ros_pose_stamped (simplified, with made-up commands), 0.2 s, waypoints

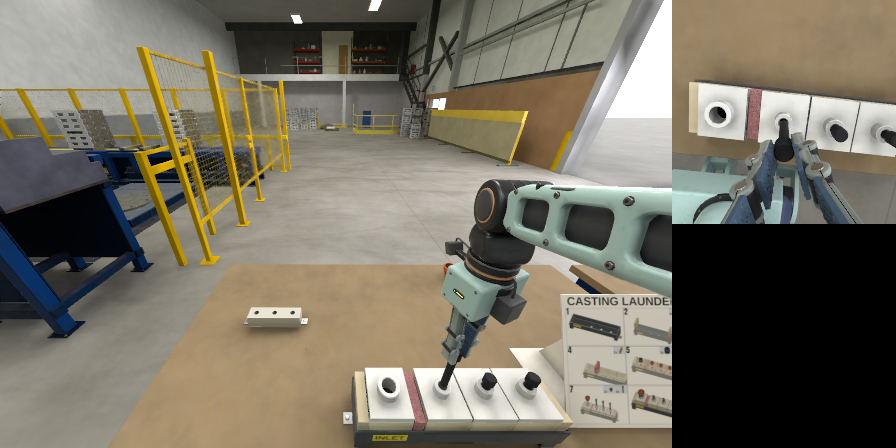R 269 -87 264, 0 -1 -100, 37 -93 1, 20. Base. Camera 11 135 653, 89 0 -46, 0 -100 0
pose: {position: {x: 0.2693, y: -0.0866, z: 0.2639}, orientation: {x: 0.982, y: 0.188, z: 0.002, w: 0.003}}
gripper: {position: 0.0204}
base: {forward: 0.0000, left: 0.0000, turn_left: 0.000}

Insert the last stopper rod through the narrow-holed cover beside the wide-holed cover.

pose: {position: {x: 0.2693, y: -0.0866, z: 0.2589}, orientation: {x: 0.982, y: 0.188, z: -0.003, w: 0.004}}
gripper: {position: 0.0116}
base: {forward: 0.0000, left: 0.0001, turn_left: 0.000}
